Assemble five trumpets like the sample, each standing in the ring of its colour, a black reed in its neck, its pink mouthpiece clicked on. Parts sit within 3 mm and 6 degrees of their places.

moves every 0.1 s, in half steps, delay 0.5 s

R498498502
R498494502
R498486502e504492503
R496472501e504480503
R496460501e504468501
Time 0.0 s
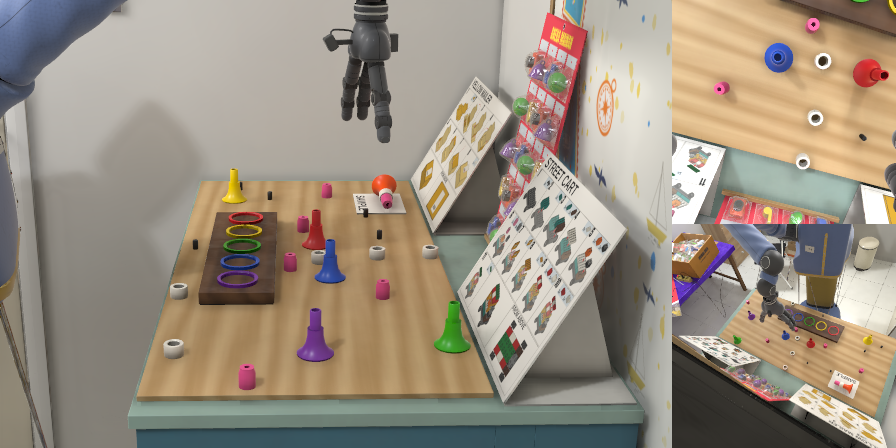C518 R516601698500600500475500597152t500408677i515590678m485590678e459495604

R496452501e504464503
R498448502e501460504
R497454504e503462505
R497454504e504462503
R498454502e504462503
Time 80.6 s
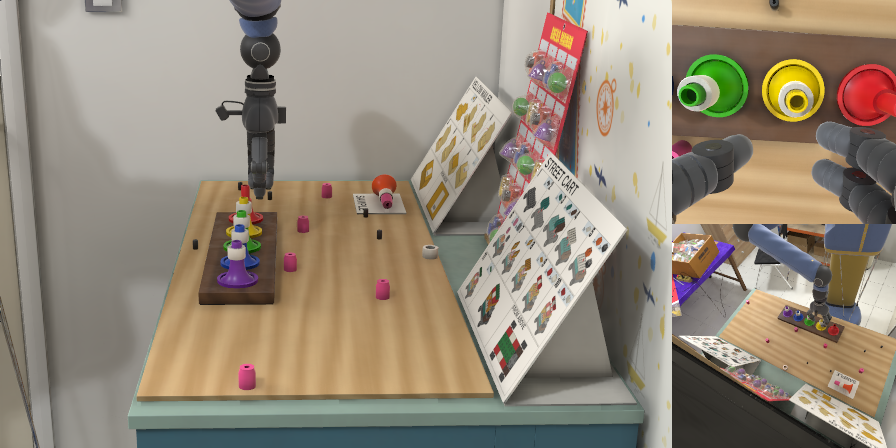C518 R470641733498600499496501600046t500465677i515533678m485533678e458516634

R598520482501498496500e507522516
R595520483e508522522
R597520484e508522528
R599518484e510524539
R598518482501500496500e510522541
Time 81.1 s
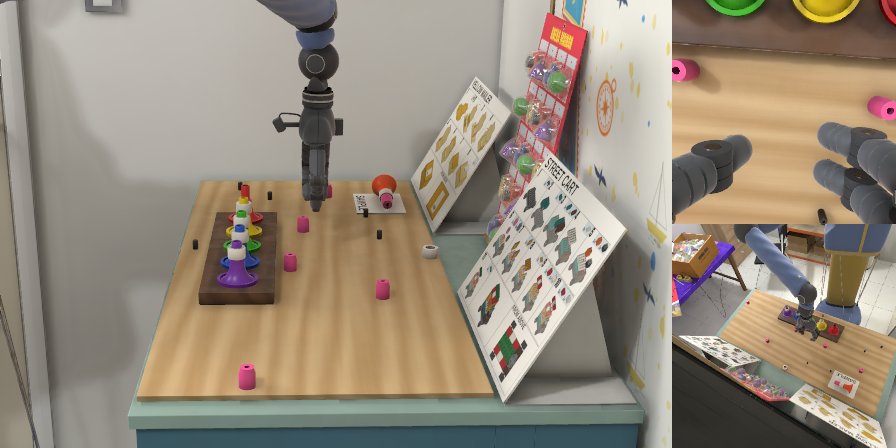C518 R497647728498600500496500600046t500465677i515534678m485534678e459519636

R595520483
R595520483
R585518485
R572516488500498498500
R553516493
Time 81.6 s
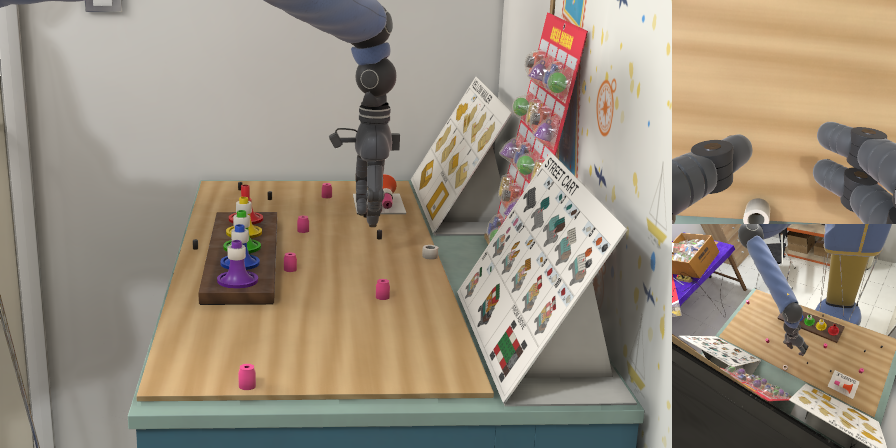C518 R524653724499600501495499600046t500465677i515534678m485534678e461524644

R534516495
R515510497
hold
hold
hold
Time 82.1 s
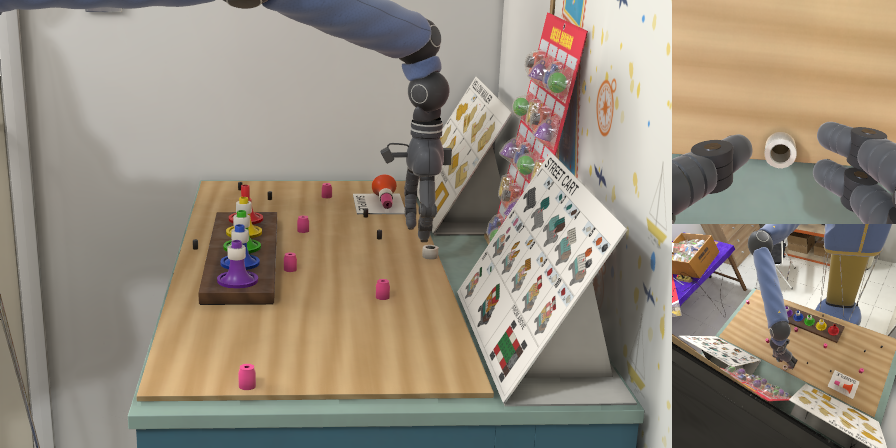C518 R546658720499600502494498600046t500465677i515534678m485534678e463531658

R497496504500500498500
hold
R496502501t500505500i500495500m500495500
R496514501
R495524503t500505500i500495500m500495500
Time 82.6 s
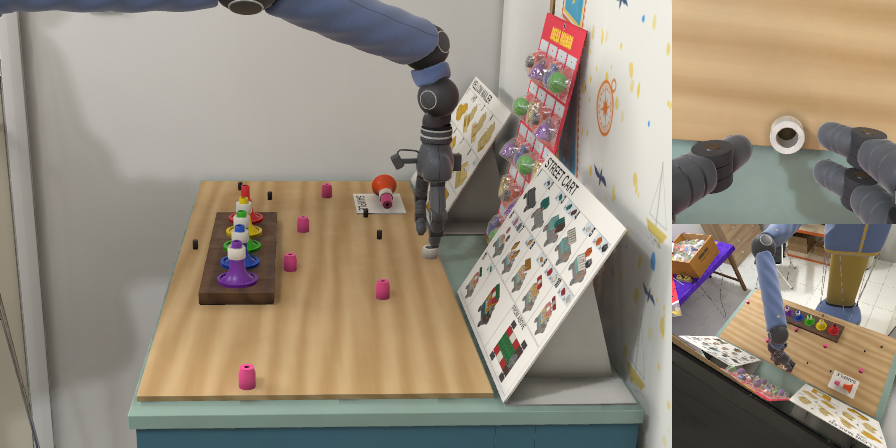C518 R548660719500600502494498600046t500465677i515534678m485534678e463533659

R497526504t500505500i500495500m500495500
R498524502t500505500i500495500m500495500
R498518502t500505500i500495500m500495500e502516521
R498508502t500505500i500495500m500495500e500510518
Rt500505500i500495500m500495500e501510515
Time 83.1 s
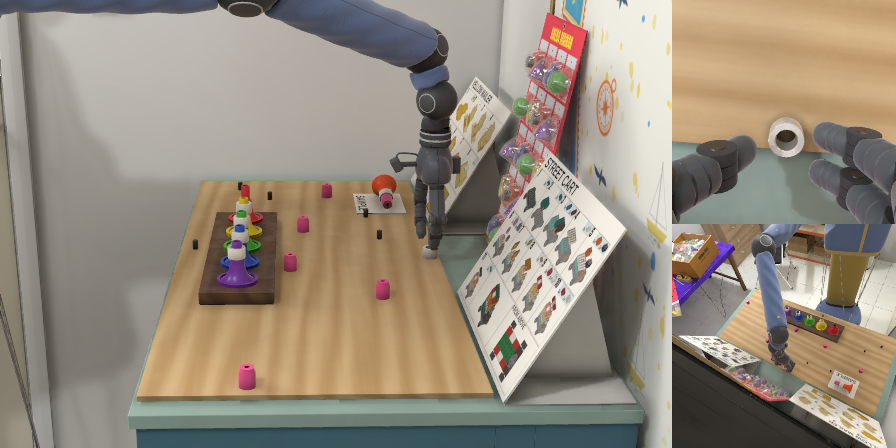C518 R548663720500600502494498600037t500470677i515529678m485529678e463535659

R496498499t500502500i500499500m500495500
Rt500502499i500498499m500499499
Rt500506497i500496498m500497498
Rt500509497i500493498m500495498
Rt500507498i500495499
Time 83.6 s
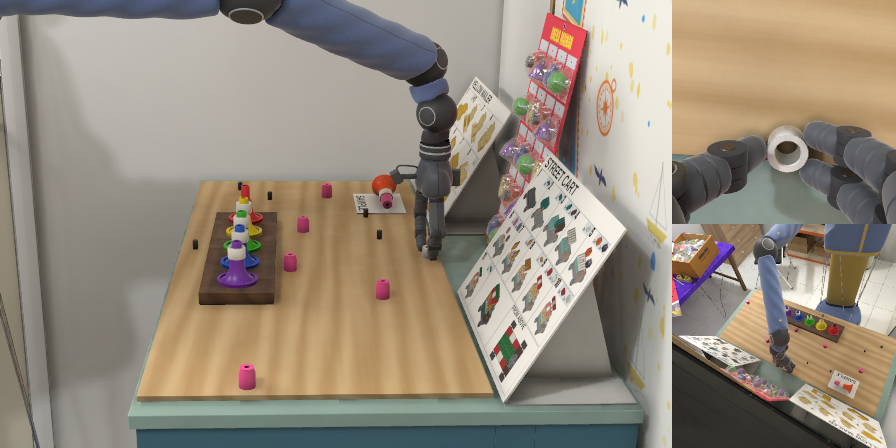C518 R548667720500600502494498600023t500477677i515523678m485522678e463537661

hold
Ri500494498
R496494501
hold
hold
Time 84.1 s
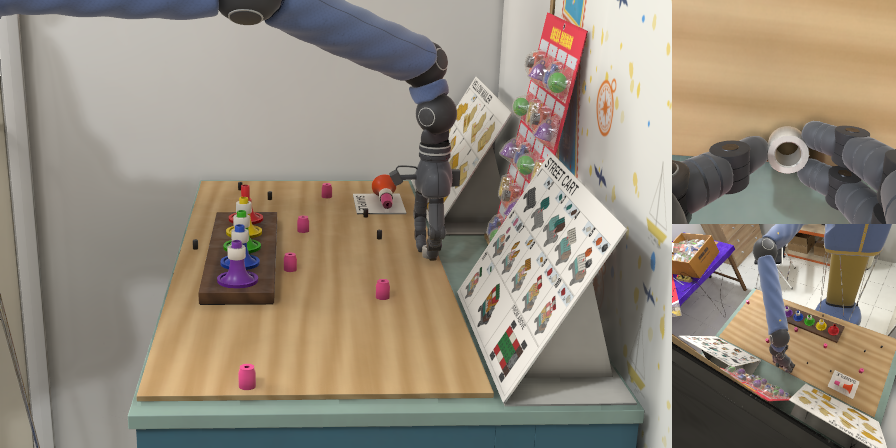C518 R548668720500600502494498600022t500478676i515522678m485522678e463537661

hold
R496482501t500507497
R491468504i500494498m500494498
R471460512t500508497
R446464522
R426466532500502500500
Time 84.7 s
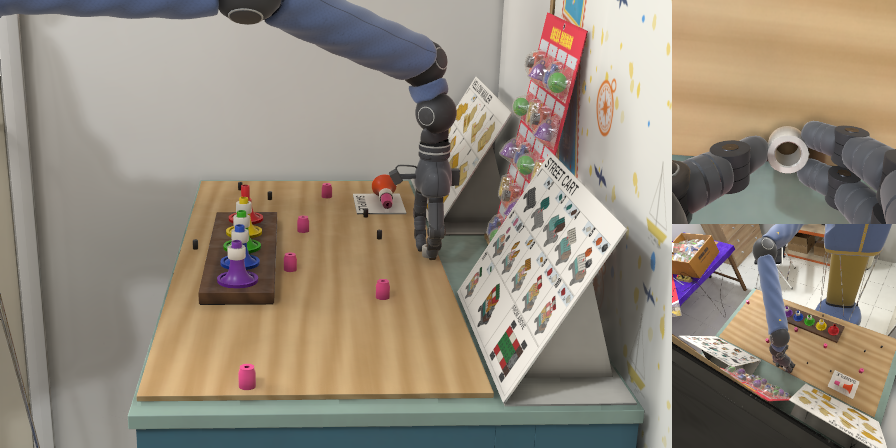C518 R548667720500600502494498600021t500478676i515522678m485521678e463537661

R412468539i500493498m500493498
R403470543e496482479
R403472543e495476483
R403472543500500502500m500494498e497484487
R403472543e498490491
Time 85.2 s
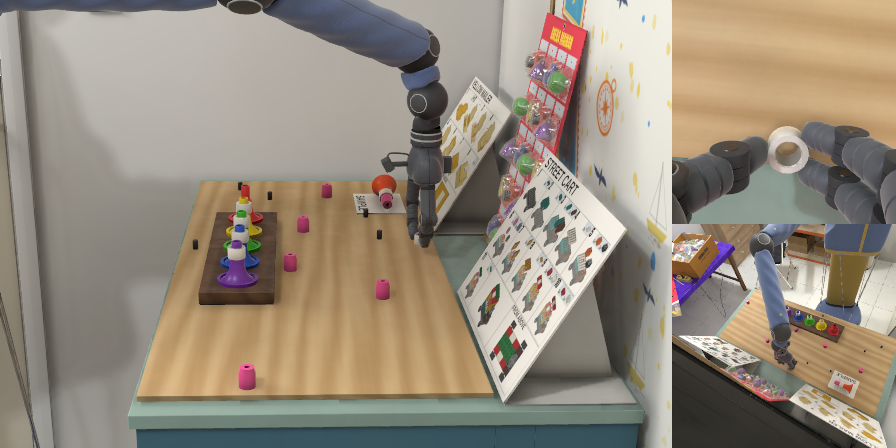C518 R541660723501600502494498600021t500478676i515522678m485521678e463530653

R403470543e498490498
R403470543e498490498
R403472543e499490504
R403474543e500490508
R403472543e501492515
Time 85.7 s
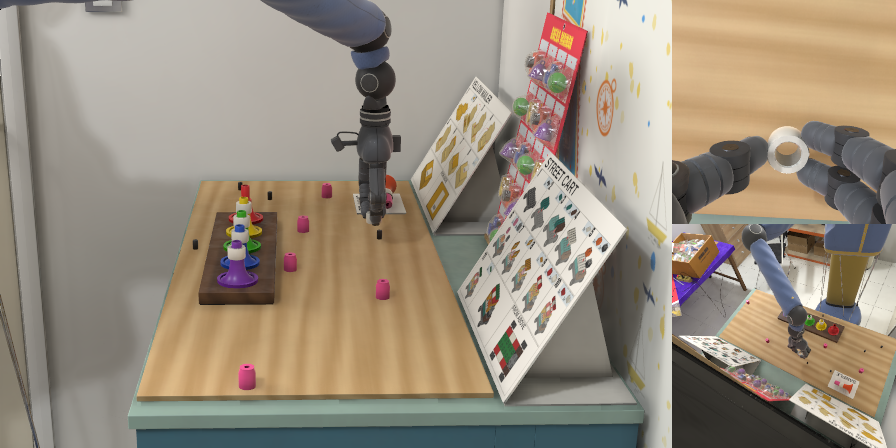C518 R516653733501600502495498600021t500478676i515522678m485521678e461524646

R405470544e501492515
R403472543500502502500e502494521
R406472542e502490521
R414476539
R426480534
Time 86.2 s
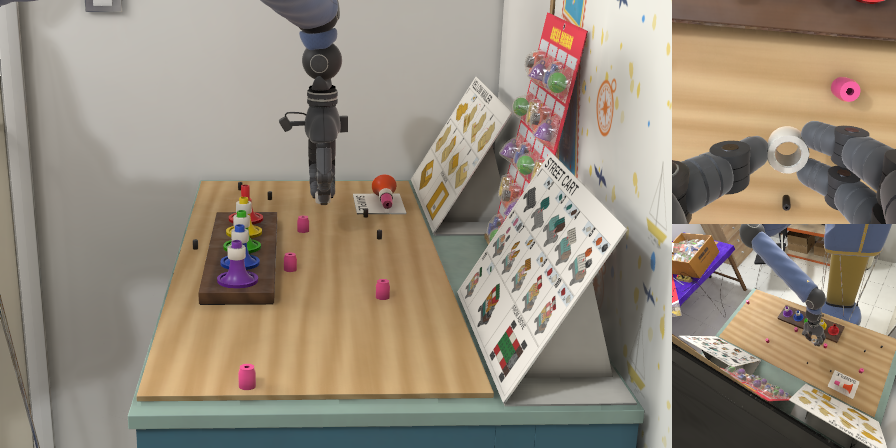C518 R490646744501600502495498600021t500478676i515522678m485521678e461519646

R441486527e499478524
R457492518e496466528
R473496513e497474516
R484500507
R493500503
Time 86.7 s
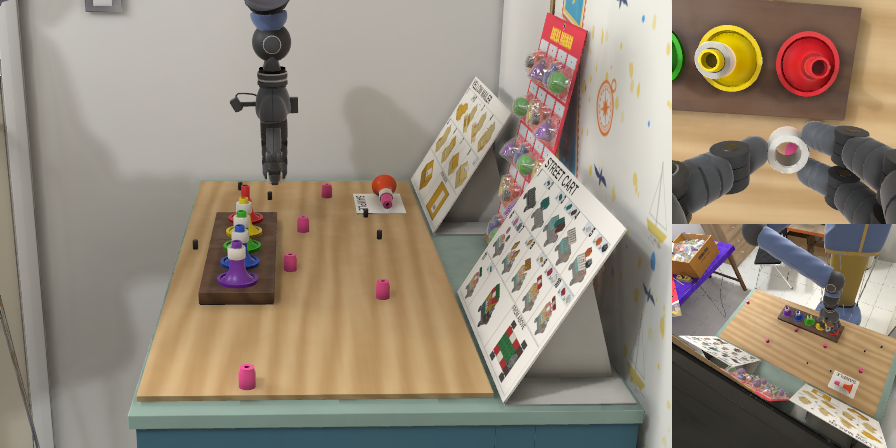C518 R466639754501600502496498600021t500478676i515522678m485521678e461516652

hold
R498498502
hold
hold
hold
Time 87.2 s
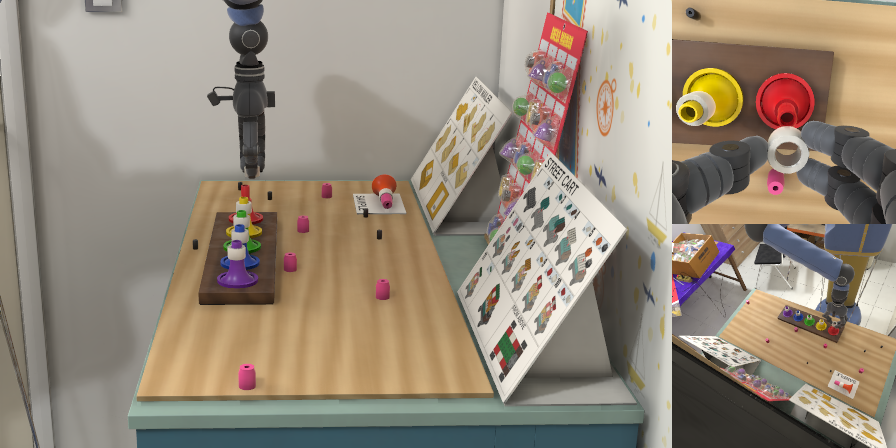C518 R458638758501600501496499600021t500478676i515522678m485521678e460511657

R498498502
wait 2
R485510501502500500500
R474520499504500499500
R478520497
R492512500
R498512502
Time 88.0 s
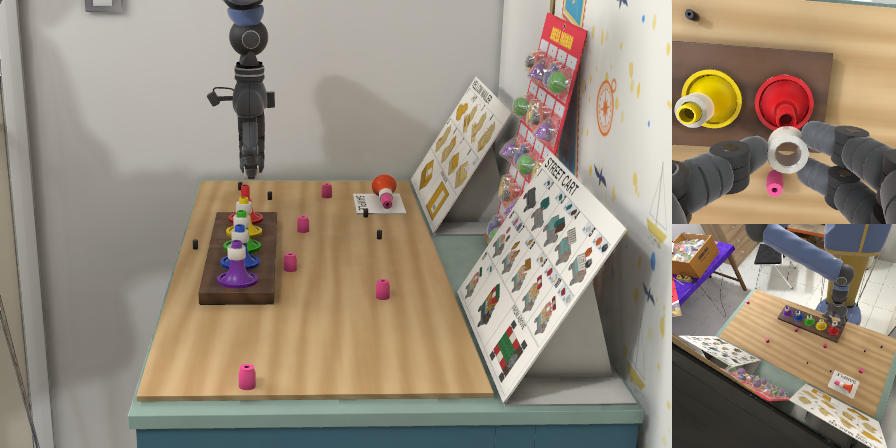C518 R458638758500600501496499600021t500478676i515522678m485521678e460511657

R498516502
R498522502
R498526502
R498528502e504520503
R498526502e503516505
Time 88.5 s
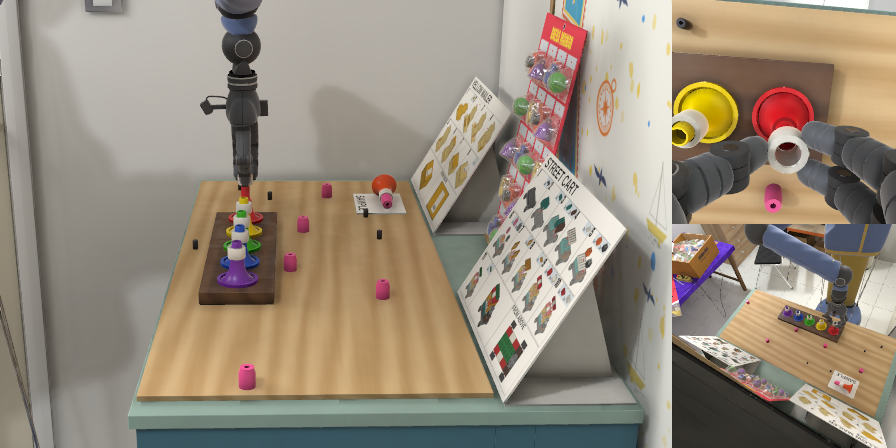C518 R455643757501600503496497600021t500478676i515522678m485521678e461515655

R498514502
hold
hold
Rt500506498i500494498m500495498
R498498502t500502500i500498500m500498500
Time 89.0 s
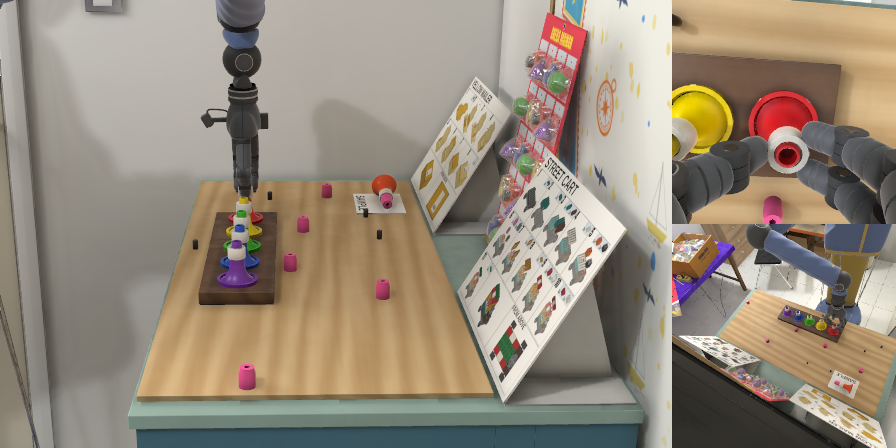C518 R455650757500600503496497600021t500478676i515522678m485521678e462519657

R498496502t500499500i500501500m500501500
R498492502t500498500i500502500m500502500
R498478502t500497500i500503500m500503500
R497462504t500496500i500504500m500504500
R494452521t500496500i500504500m500505500
R491454543t500497500i500503500
R490474576t500498500e501490574
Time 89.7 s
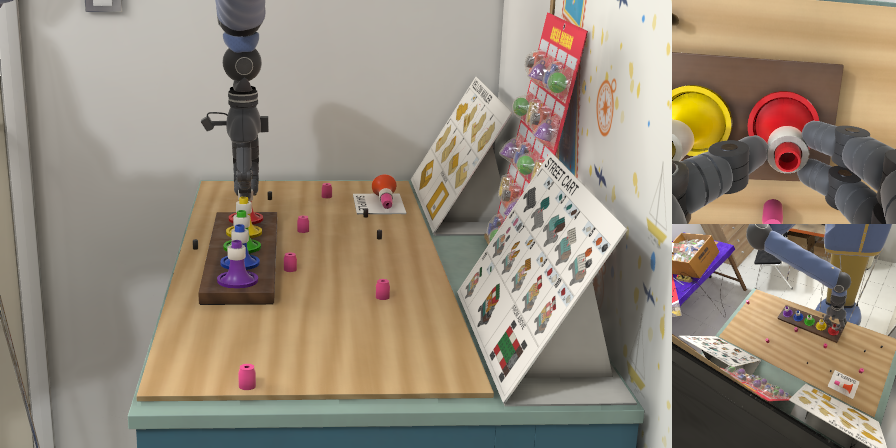C518 R455650757500600503496497600024t500476676i515523678m485522678e462519657

R489496602e502504600
R489516612498500500500t500499500e499516612
R487524610498500500500e495524613
R486526605
R486528605500500500500
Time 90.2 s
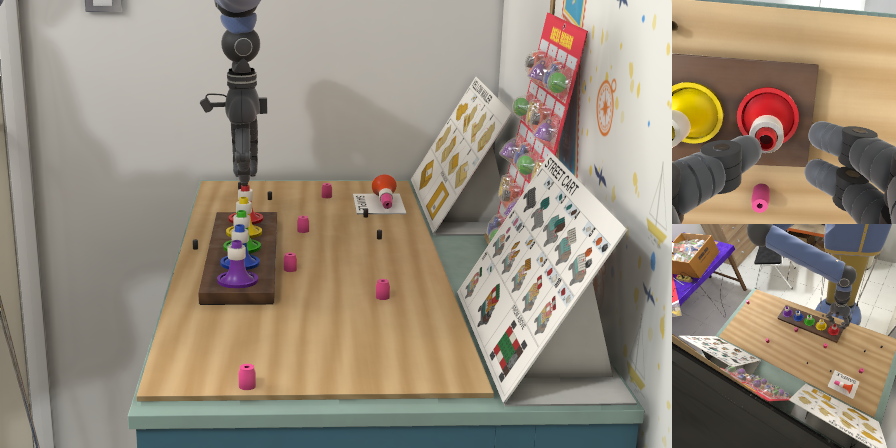C518 R454641766501600504496496600034t500471676i515528678m485528678e461514664

R488530606
R488528608e478530606
R485528609500502498500e471528610
R486526605e468534606
R488528596500500498500e465532597
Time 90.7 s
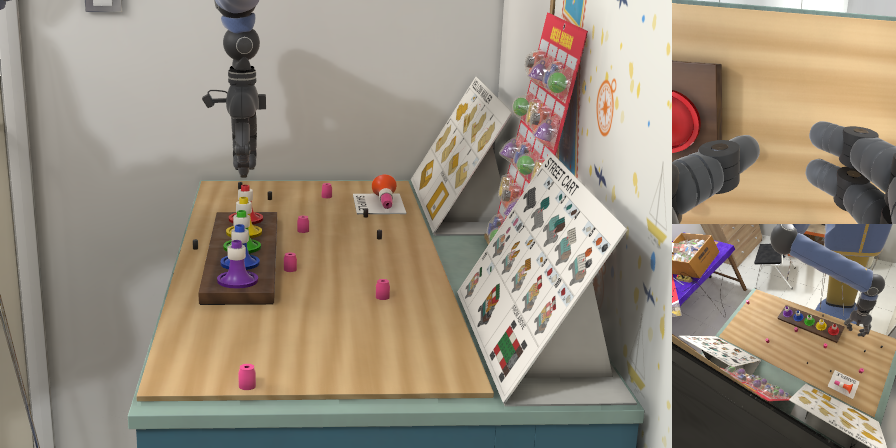C518 R451648795500600501496499600035t500470676i515528678m485528678e459520694

R492522580500500498500e466526583
R494520558e473528562
R496518538
R496510518
R497502505
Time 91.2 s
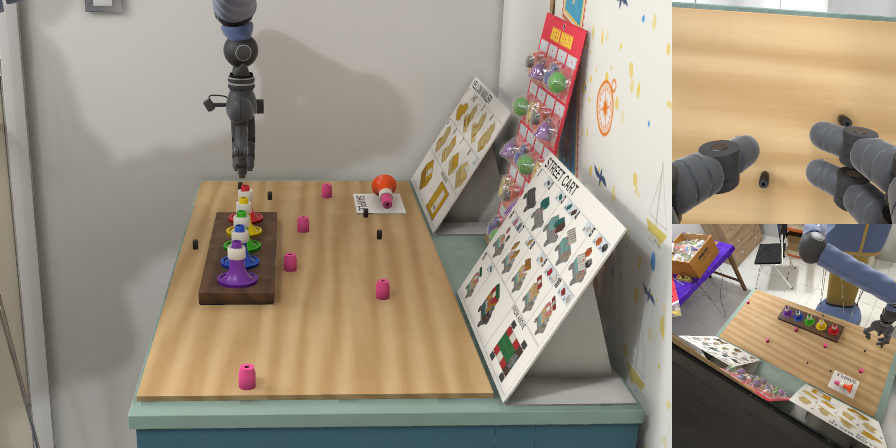C518 R448656823500600500496500600035t500470676i515528678m485528678e451527723

hold
R498498500500500500500
hold
Rt500504500i500496500m500496500
R500508502i500495500
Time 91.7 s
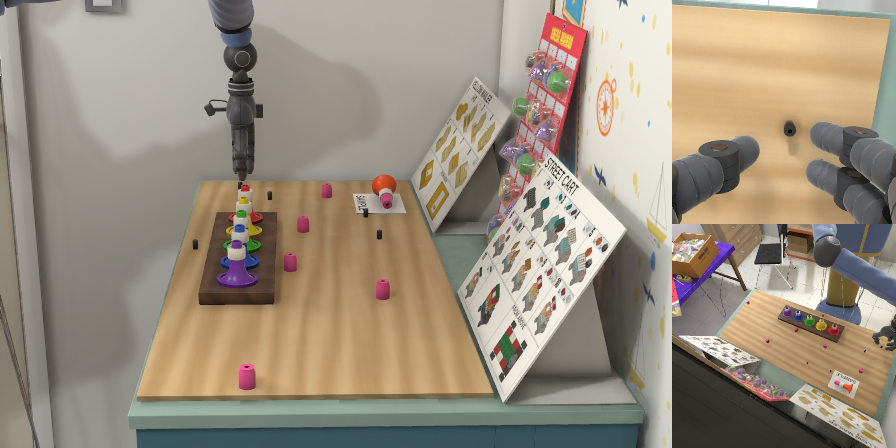C518 R447660833500600500496500600035t500470676i515528678m485528678e447531732

R499518506t500504500i500495500m500496500
R497524504t500504500i500495500m500496500
R498524502t500504500i500495500m500496500
R498522500t500504500i500495500m500496500
R498514500t500504500i500495500m500496500
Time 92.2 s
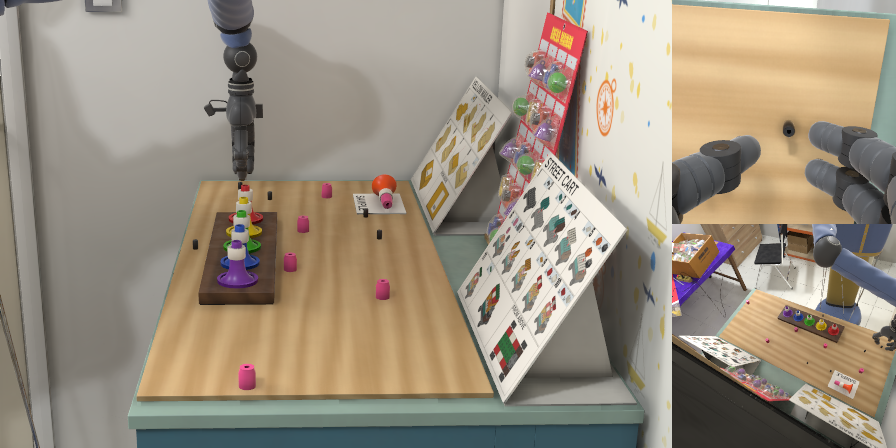C518 R447661833500600500496500600030t500473676i515525678m485525678e447532732

R498504500t500504500i500495500m500496500
Rt500504500i500495500m500496500
R498498500t500504500i500495500m500496500
Rt500504500i500495500m500496500
Rt500504500i500495500m500496500
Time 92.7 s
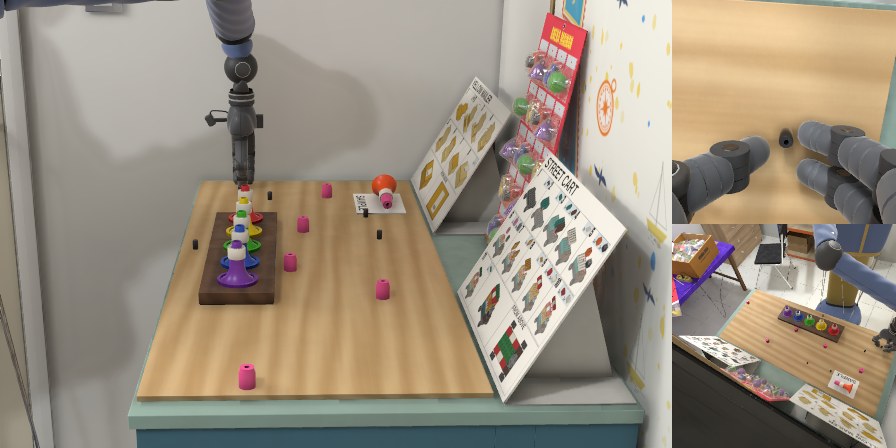C518 R447667833500600500496500600017t500479676i515518678m485520678e446537733

Rt500504500i500495500m500496500
Rt500499500i500500499m500496500
Ri500500499m500495500
Rm500495500
Rt500503499i500497499m500500499
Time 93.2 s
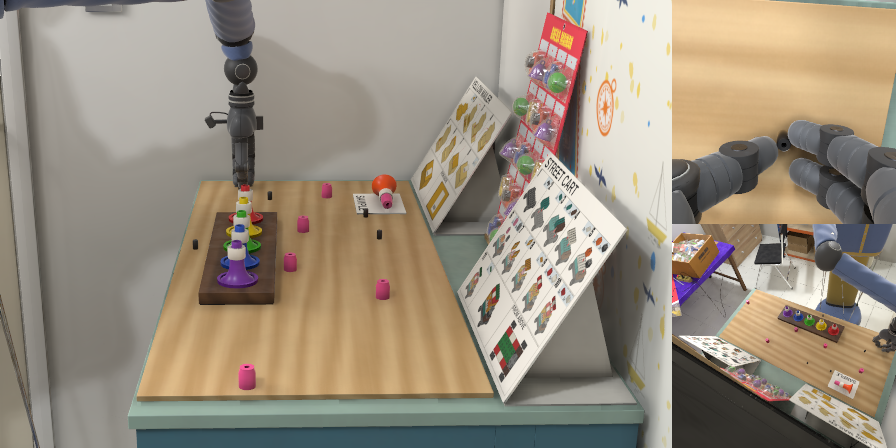C518 R447667833500600500496500600006t500485676i515512679m485514678e446537733

Rt500505499i500496499m500500499
Rt500504499m500501500
hold
R498498498
hold
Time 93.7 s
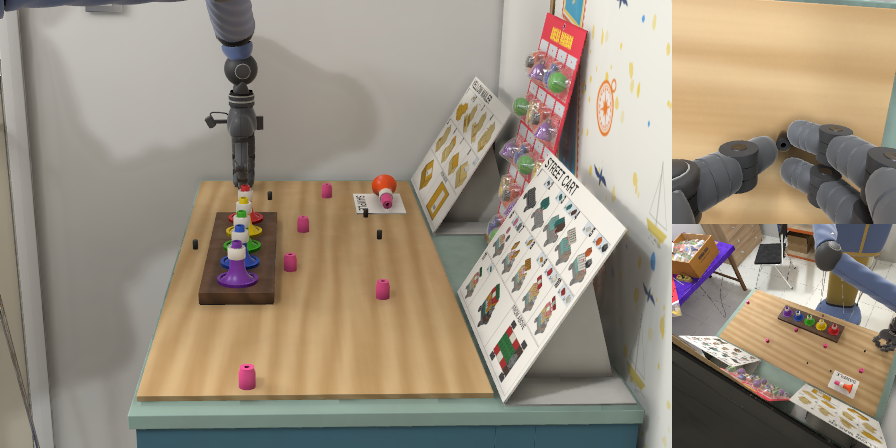C518 R447667833500600500496500600003t500484676i515512678m485508678e446537733

Ri500496498
hold
hold
R498484500
R499468494
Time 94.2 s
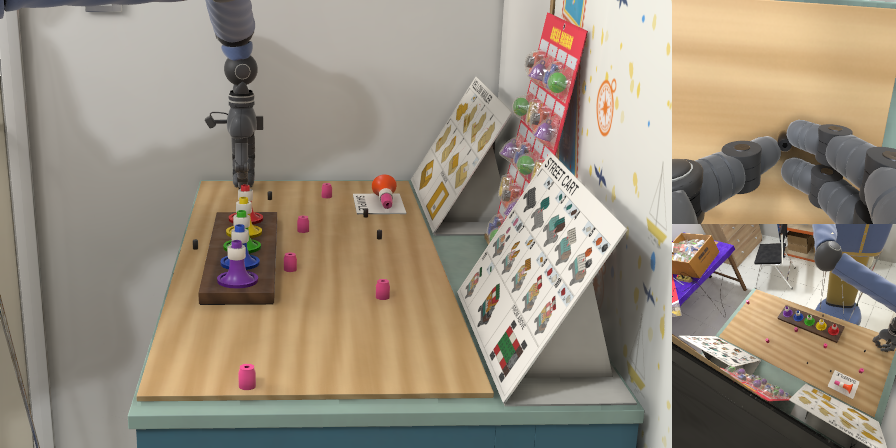C518 R447667833500600500496500600002t500486676i515511678m485509678e446537733

R502460472
R505460448e519468457
R510460422
R511460406
R513462399498500502500
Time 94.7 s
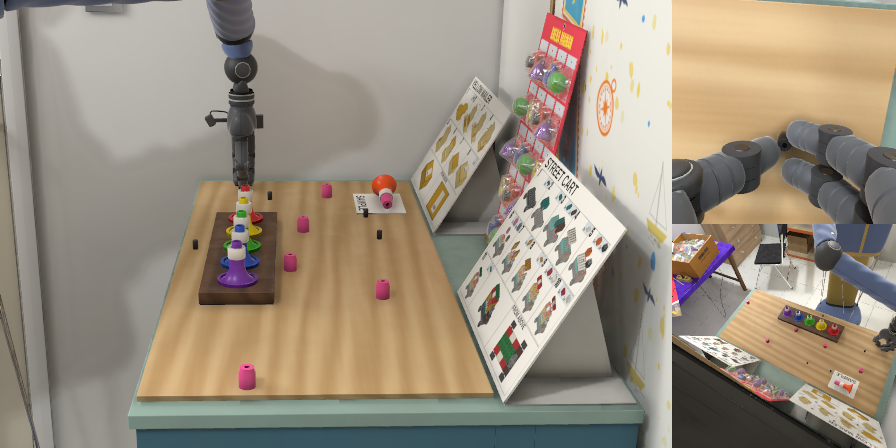C518 R448664833500600500496500600002t500486676i515511678m485509678e447535732

R513462397i500495498m500500499e527466410
R513464399t500503499m500499499e524466407
R513462399e520468406
R513464400e516474405
R513464400e512474402
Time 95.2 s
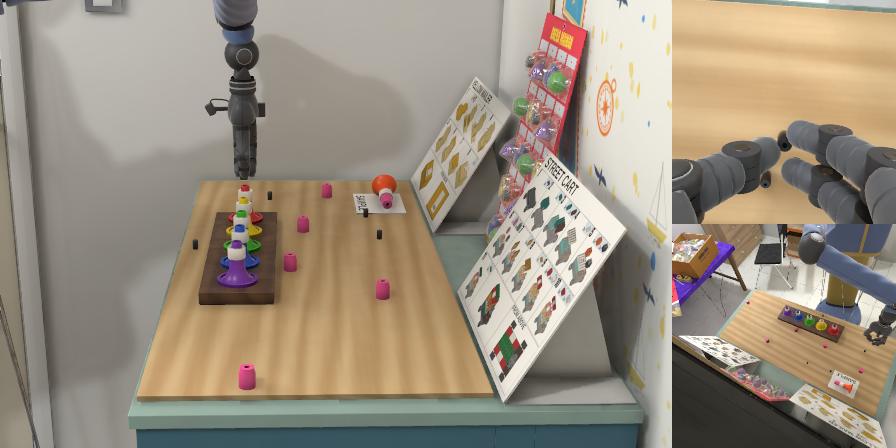C518 R451654812501600500496500600002t500486676i515511678m485509678e455526712

R513464400e508474402
R514464403e504476405
R512472411e500480412
R510478424
R506486442
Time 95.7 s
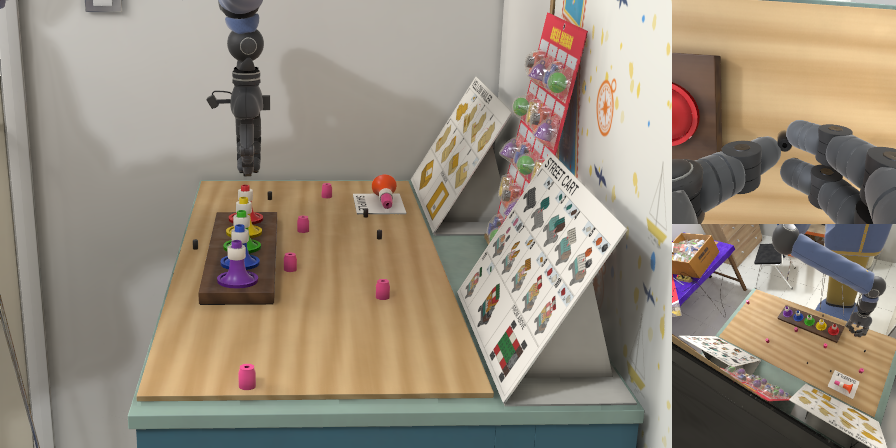C518 R455645785500600500496500600001t500486676i515511678m485508677e460516685

R505492458
R503498474
R501502486
hold
hold
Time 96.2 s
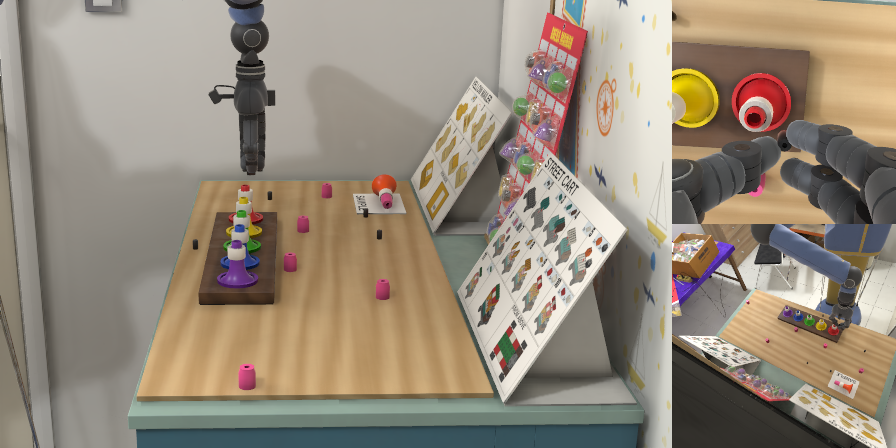C518 R458638762500600500496500600001t500486676i515511678m485508677e461511662

hold
hold
hold
hold
hold
R485506503502500498500
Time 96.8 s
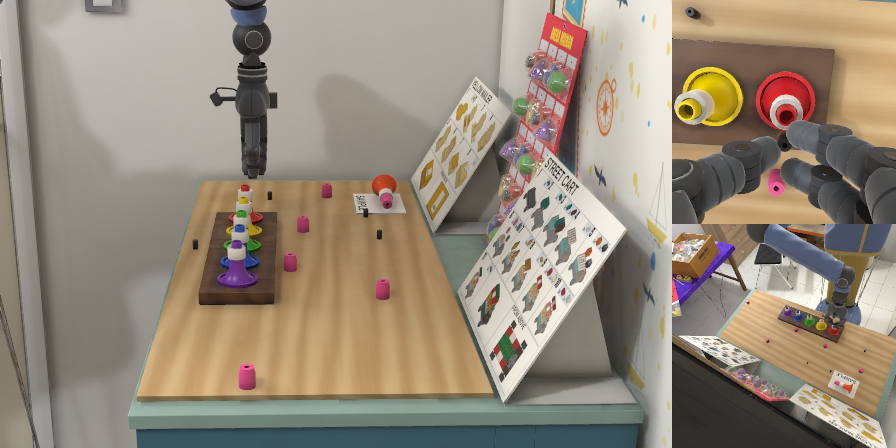C518 R459639758500600499496501600001t500486676i515511678m485508677e460511659

R477516503505500497500
R481516502
R492508500
R496504501
R498504502
R498506502
R498508502e502508502
R498510502e502506500
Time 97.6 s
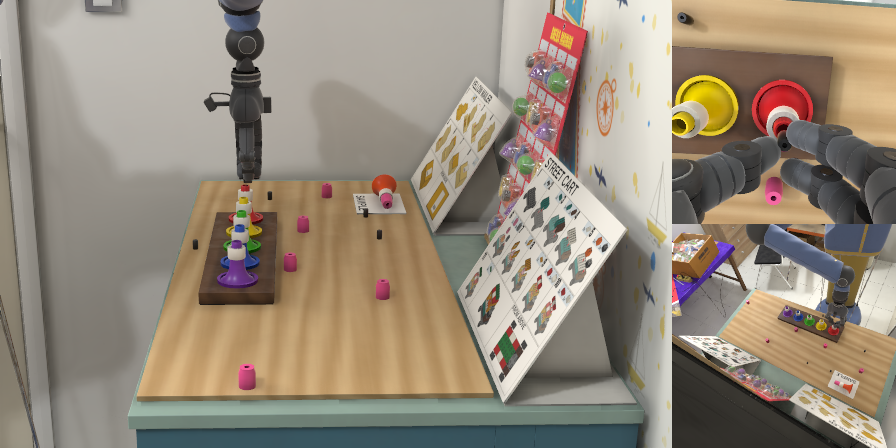C518 R457642758501600502496498600001t500486676i515511678m485508677e461514658

R498508502e502508498
Re501506496
hold
hold
R498498502
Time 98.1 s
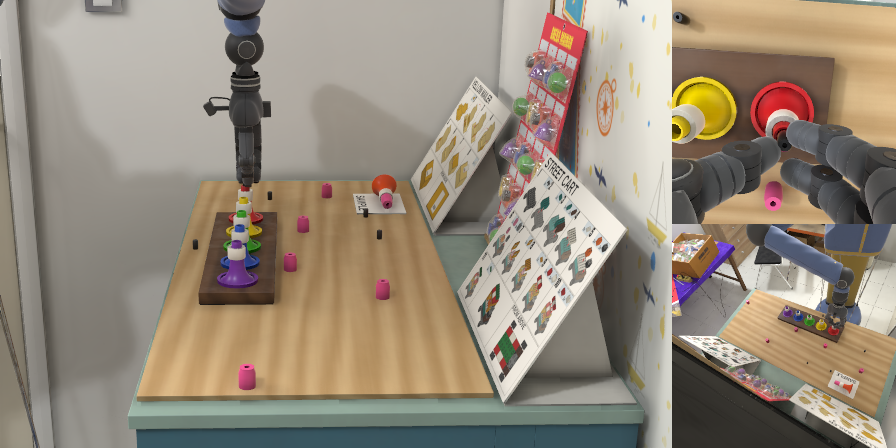C518 R457644758501600502496498600001t500486676i515511678m485508677e461515658

Rt500502499i500496499
Rt500501500i500499500
R498496502t500499500i500501500m500501500
R498494502t500498500i500502500m500503500
R496492501t500496500i500503500m500504500
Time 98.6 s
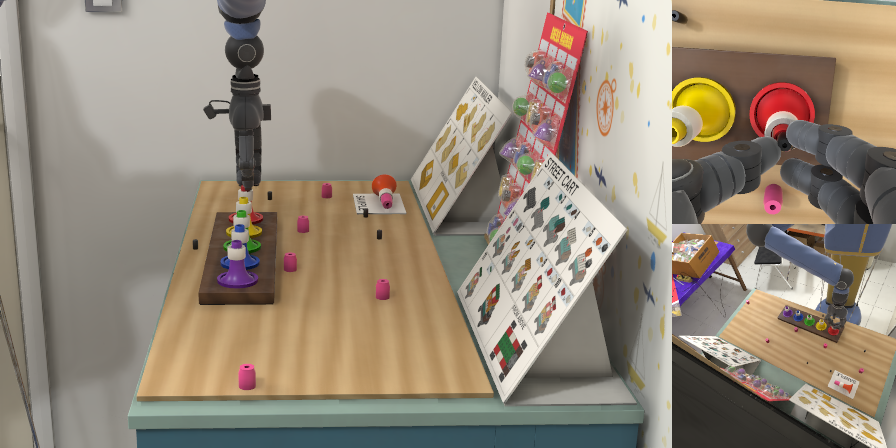C518 R457645758501600502496498600001t500486676i515511678m485508677e461515658

R496480501t500495500i500504500m500505500
R499468506t500490500i500511500m500512501
R503466527t500493500m500512501
R505474552t500495500
R510492578e502498570
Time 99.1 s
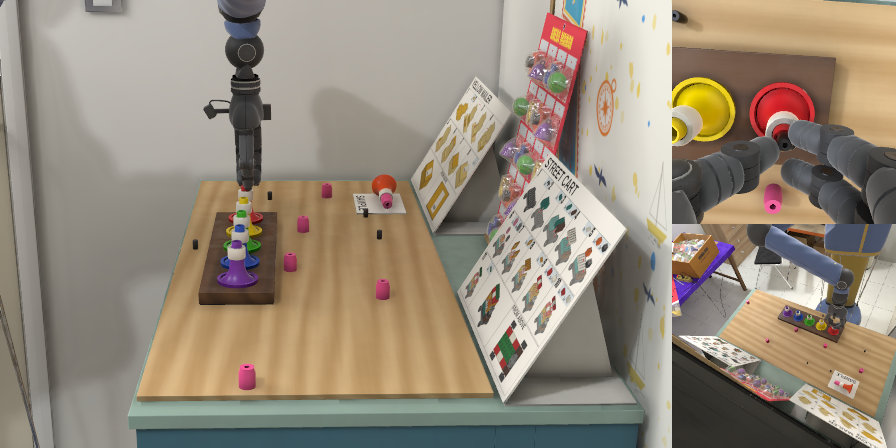C518 R457644758501600502496498600005t500484676i515513678m485510677e461515658

R513510593e502510588
R515526595e501524594
R514536591500500500500
R512540588
R512540590
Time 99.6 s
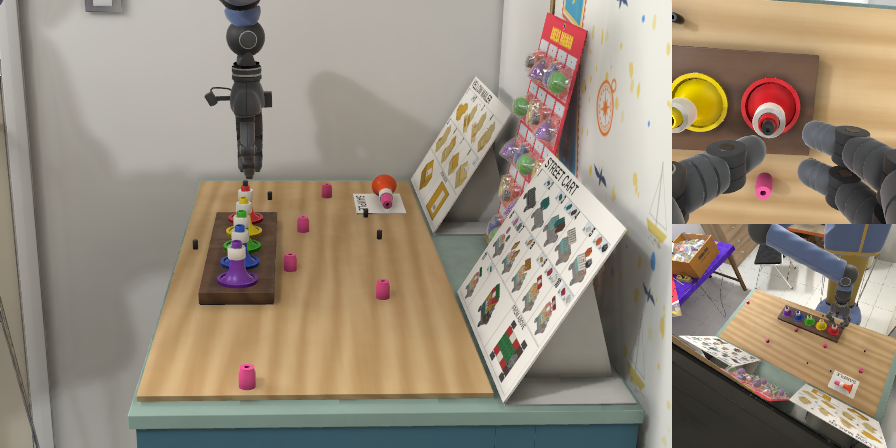C518 R458638765501600502496498600027t500474677i515524678m485523678e461512667

R512540590500498498500
R512540588e485538593
R512536580500500498500e482534584
R510532570e480530576
R506530548e484528556
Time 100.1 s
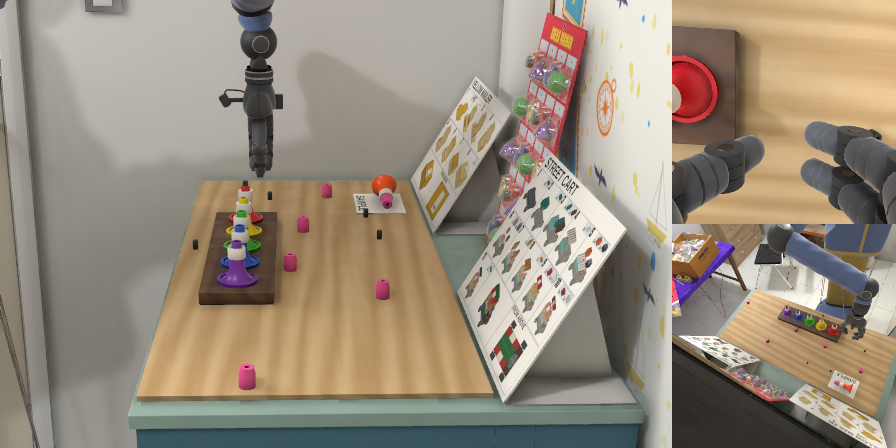C518 R462647790500600501496499600028t500474677i515524678m485524678e460520692

R504520531500500498500e491526535
R501508515e497520516
Re499514506
hold
R498498502
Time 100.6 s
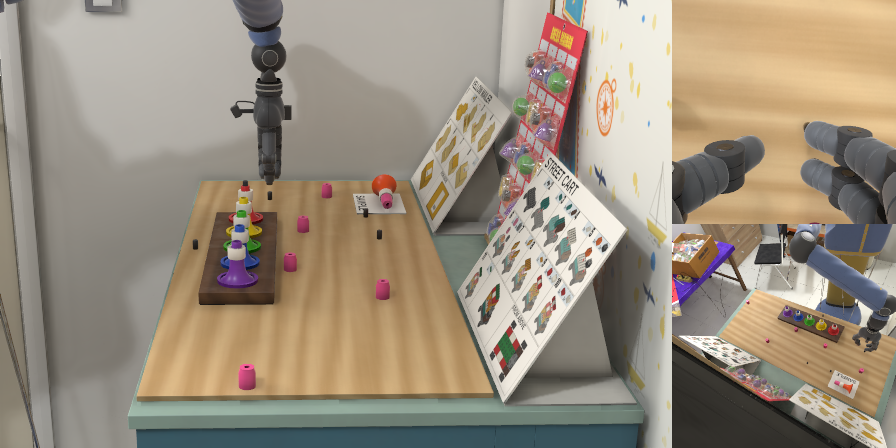C518 R465658811500600500496500600028t500474677i515524678m485524678e455528713

R498500502t500504500i500495500m500497500
R499510504t500505500i500494500m500496500
R501518504t500505500i500494500m500496500
R499524504t500505500i500494499m500496500
R500524502t500505500i500494499m500496500
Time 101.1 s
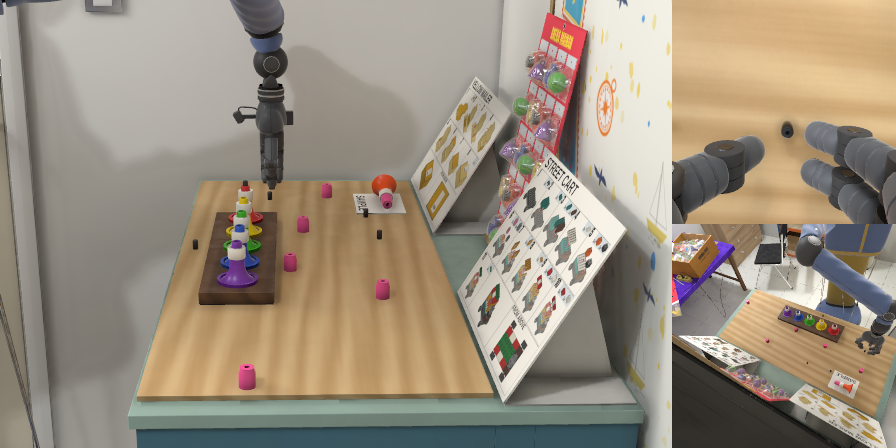C518 R466660814500600500496500600028t500474677i515524678m485524678e454530714

R498520502t500505500i500495500m500496500
R496514499500502500500t500505500i500496500m500496500
Rt500505500i500496500m500496500
R498500500t500505500i500495500m500496500
Rt500499500i500501500m500496500
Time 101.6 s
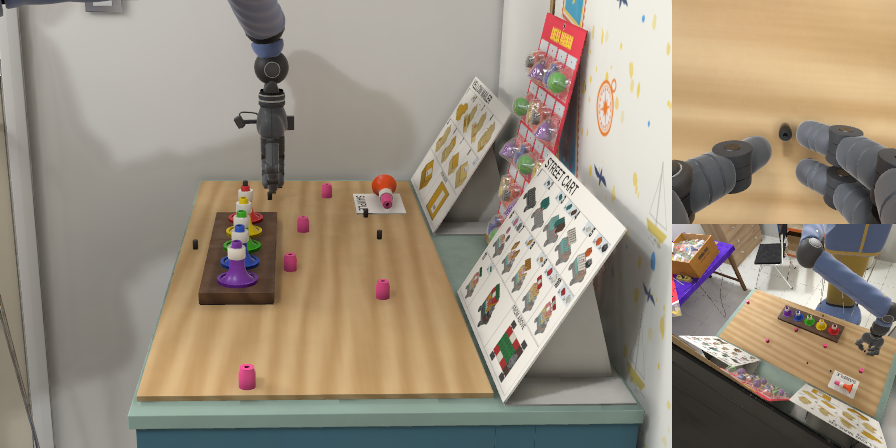C518 R466664814500600500496500600015t500481676i515517678m485519678e454533716

Ri500500499m500496500
Rm500496500
Rm500495500
Rt500503499i500498500m500500499
Rt500504498i500498499m500500499
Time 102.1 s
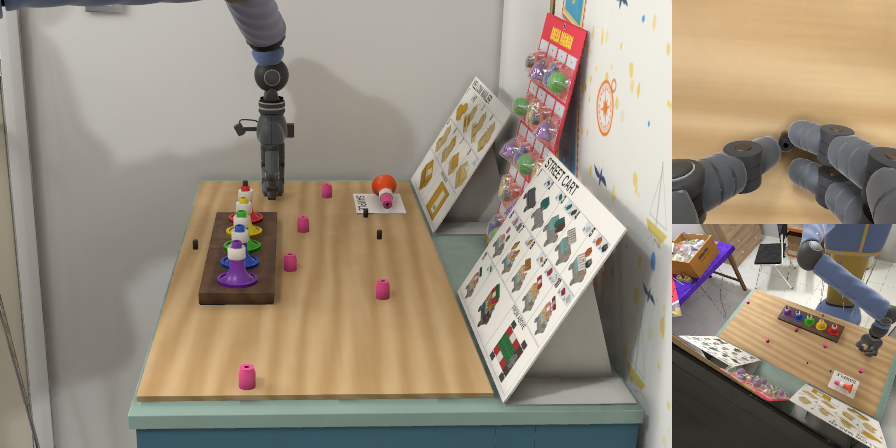C518 R466667814500600500497500600004t500487677i515512679m485513678e454535716

R498494502t500504499
R498484500i500497499e500488502
R497472495t500502500
R496460479
R492454460
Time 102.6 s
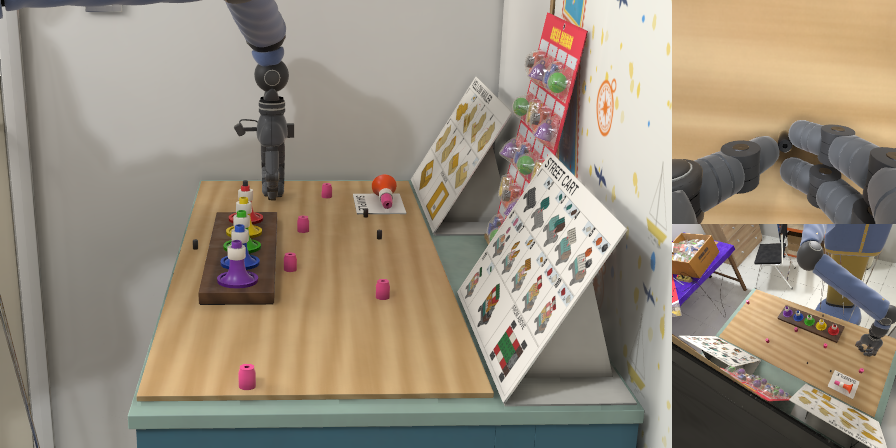C518 R466667814500600500497500600002t500486676i515513678m485508677e454535716

R493450435
R492450419e519462420
R492450411e516458413
R490450412i500496499
R490450412t500503499m500499500
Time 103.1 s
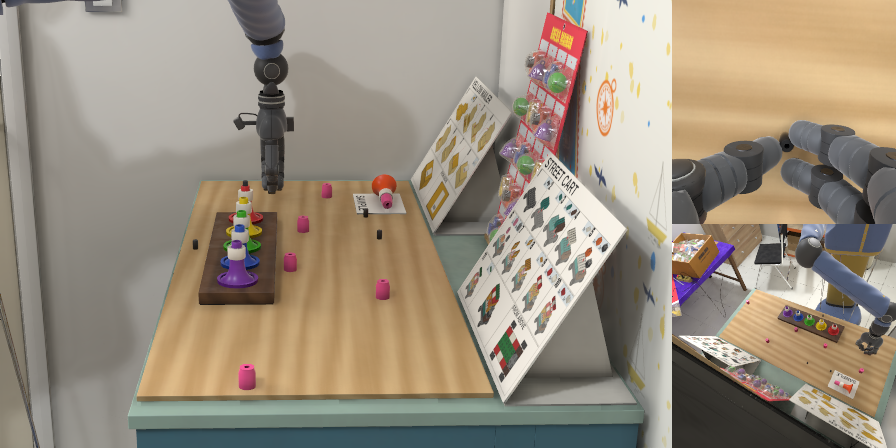C518 R466661811500600500497500600001t500487676i515513678m485509677e456529710

R489452414
R492452412i500495498e503468415
R490456410e500466412
R489468406e498478412
R489484404e496490409
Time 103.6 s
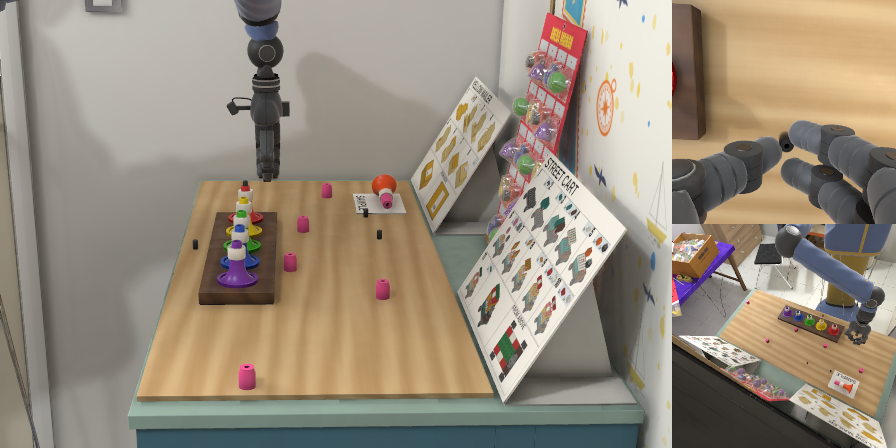C518 R464648789501600501497499600001t500487677i515513678m485509677e460518686

R490494402e493492405
R491496404
R490496412
R491498425
R493502445
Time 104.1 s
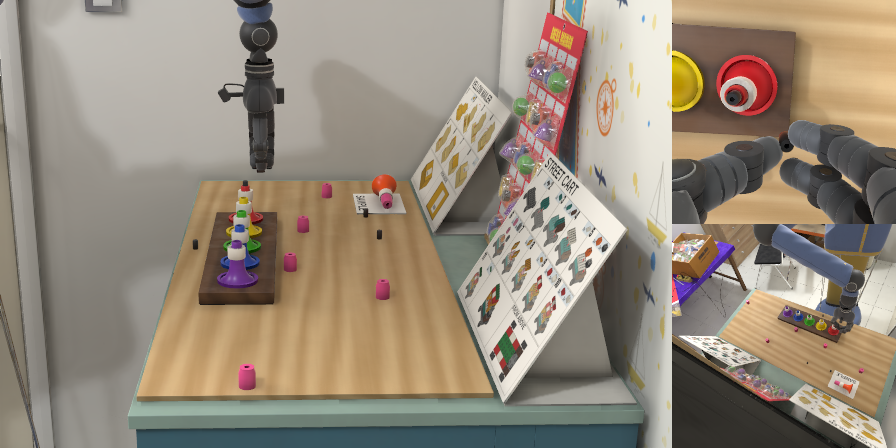C518 R462638764501600501497499600000t500487676i515512678m485508677e460511661

R494504462
R495504476
R497504487e498500491
hold
hold
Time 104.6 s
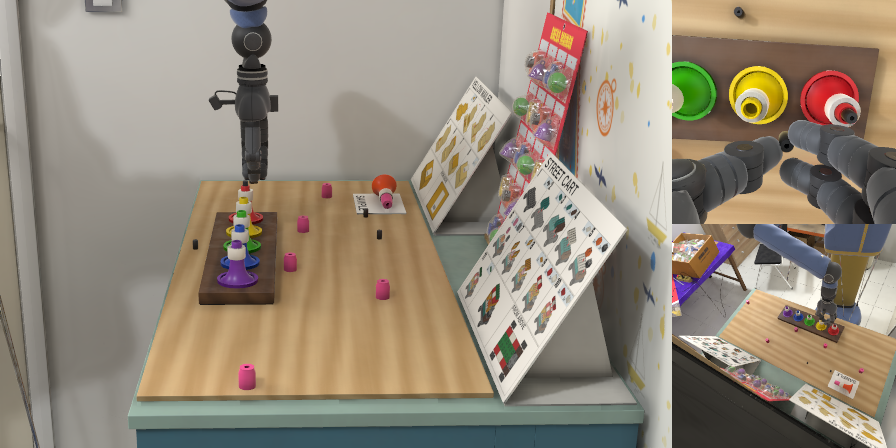C518 R461638741500600501497499600000t500487676i515512678m485508677e458510640

hold
R488506500506498501500
R480514498509498504500
R482514496507500504500
R492508500
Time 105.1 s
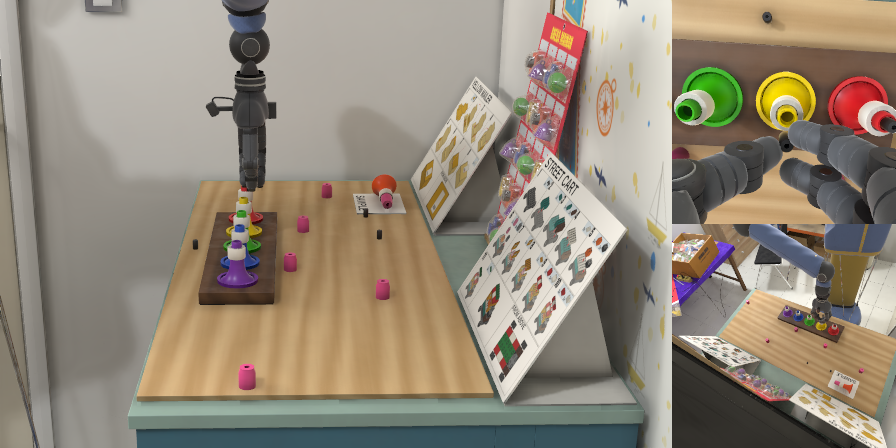C518 R460639736500600500497500600000t500487676i515512678m485508677e457510637

R497504504
R497502504
R497506504
R498508502
R498510500
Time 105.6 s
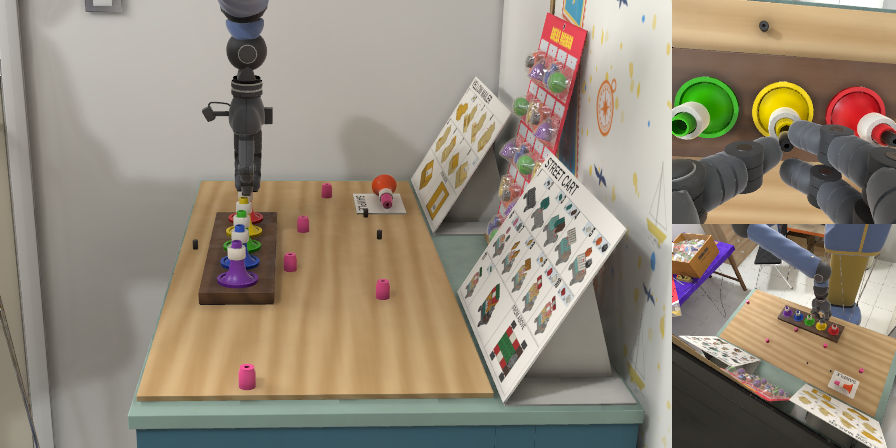C518 R457642735498600505496495600000t500487676i515512678m485508677e457514632

R498508500
hold
hold
Rt500502499i500497499
Rt500501500i500499500
